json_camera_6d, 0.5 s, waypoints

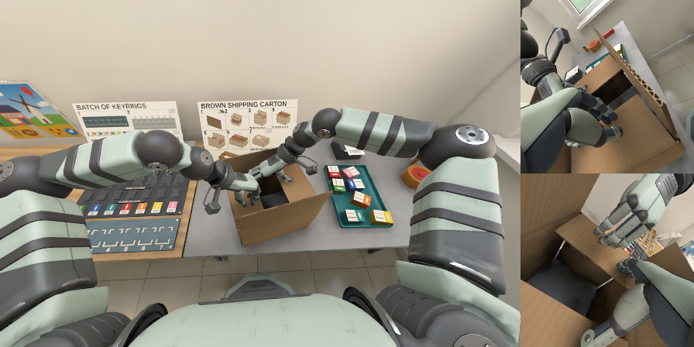R 31 38 576, 1 69 73, -99 12 -10, 81, tips 13 -31 88, 18 110 89, 4 111 90, -11 111 87. L -34 83 497, 2 72 69, -90 32 -30, 11, tips 13 -29 105, 18 -50 106, 3 -55 107, -11 -51 102. Base. Head -4 54. Camera 670, 0 -59 -81
{"right": {"position": [0.031, 0.038, 0.576], "rotation": [0.160, 0.716, -0.680, -0.987, 0.123, -0.103], "gripper": 0.081, "thumb": [0.013, -0.031, 0.088], "index": [0.018, 0.110, 0.089], "middle": [0.004, 0.111, 0.090], "ring": [-0.011, 0.111, 0.087]}, "left": {"position": [-0.034, 0.083, 0.497], "rotation": [0.432, 0.618, -0.657, -0.902, 0.316, -0.295], "gripper": 0.011, "thumb": [0.013, -0.029, 0.105], "index": [0.018, -0.050, 0.106], "middle": [0.003, -0.055, 0.107], "ring": [-0.011, -0.051, 0.102]}, "base": [0.000, 0.000, 0.000], "head": [-0.069, 0.935]}

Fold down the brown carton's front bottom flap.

{"right": {"position": [0.031, 0.040, 0.577], "rotation": [0.157, 0.715, -0.682, -0.988, 0.120, -0.102], "gripper": 0.081, "thumb": [0.014, -0.030, 0.090], "index": [0.017, 0.110, 0.089], "middle": [0.003, 0.110, 0.091], "ring": [-0.011, 0.111, 0.088]}, "left": {"position": [-0.020, 0.047, 0.420], "rotation": [0.529, 0.546, -0.650, -0.846, 0.392, -0.360], "gripper": 0.009, "thumb": [0.013, -0.029, 0.105], "index": [0.018, -0.050, 0.106], "middle": [0.003, -0.050, 0.106], "ring": [-0.010, -0.051, 0.102]}, "base": [0.000, 0.000, 0.000], "head": [-0.069, 0.934]}
